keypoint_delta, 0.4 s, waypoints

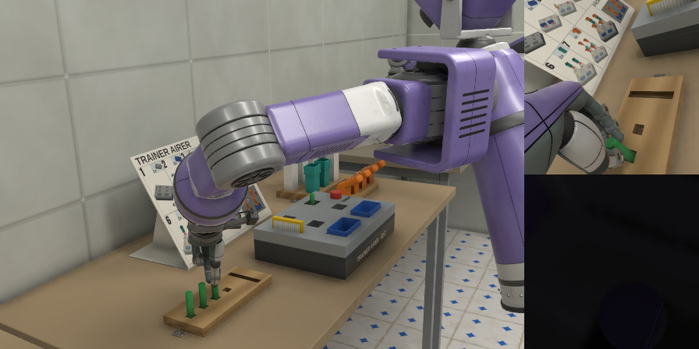R 347 321 1496, 0 100 0, -60 0 -80, 62, tips 15 8 125, 24 85 126, 6 85 126, -10 40 66. L -118 496 1001, 0 100 0, 22 0 -97, 6, tips 15 -36 124, 24 -57 125, 7 -56 125, -10 -41 63. Base. Camera 563, -1 27 96, 100 4 0

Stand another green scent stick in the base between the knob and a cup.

R500500500503500504498500496t500500500i500500500m500500500r500500499 L511422516501500505504500494t501489497i498507498m499505498r500500495 B500500500
